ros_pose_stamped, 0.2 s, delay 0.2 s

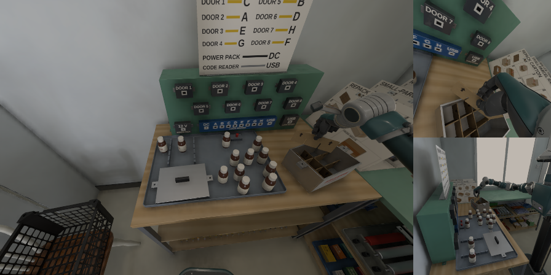R 572 -440 188, 2 -1 -100, 92 -38 2, 0, tips 15 40 123, 23 53 125, 6 52 125, -10 43 56, -22 42 51. Base. Camera 136 -2 580, 73 3 -69, 4 -100 0
pose: {position: {x: 0.5720, y: -0.4397, z: 0.1884}, orientation: {x: 0.832, y: 0.554, z: 0.003, w: 0.010}}
gripper: {position: 0.0000}
thumb: {thumb_x: 0.0150, thumb_y: 0.0399, thumb_z: 0.1234}
index: {index_x: 0.0228, index_y: 0.0532, index_z: 0.1248}
middle: {middle_x: 0.0060, middle_y: 0.0518, middle_z: 0.1249}
ring: {ring_x: -0.0100, ring_y: 0.0427, ring_z: 0.0560}
little: {little_x: -0.0218, little_y: 0.0415, little_z: 0.0510}
base: {forward: 0.0000, left: 0.0000, turn_left: 0.000}

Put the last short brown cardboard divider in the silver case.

pose: {position: {x: 0.5607, y: -0.4961, z: 0.1889}, orientation: {x: 0.904, y: 0.426, z: 0.004, w: 0.024}}
thumb: {thumb_x: 0.0163, thumb_y: 0.0589, thumb_z: 0.1155}
index: {index_x: 0.0217, index_y: 0.0441, index_z: 0.1213}
middle: {middle_x: 0.0053, middle_y: 0.0425, middle_z: 0.1201}
ring: {ring_x: -0.0104, ring_y: 0.0422, ring_z: 0.0565}
little: {little_x: -0.0214, little_y: 0.0415, little_z: 0.0509}
base: {forward: 0.0001, left: 0.0001, turn_left: 0.000}
